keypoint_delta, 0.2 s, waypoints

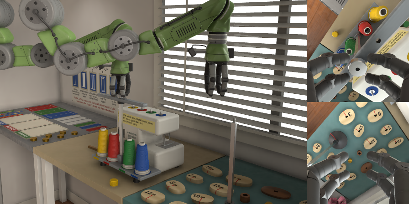R 199 215 1133, 0 100 0, -4 0 100, 30, tips 19 -23 147, 18 23 146, -18 23 146, -18 -23 146. L -125 290 1385, 0 100 0, 15 0 99, 25, tips 19 21 130, 18 -20 131, -18 -20 130, -18 20 131. Base. Camera 606, 0 22 98, 100 -1 0

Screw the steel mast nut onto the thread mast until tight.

R500500500500501496499501505i500500500m500500500r500500500 L500501499476499503522500498t500499499i500500500m500500500r500500500 B500500500
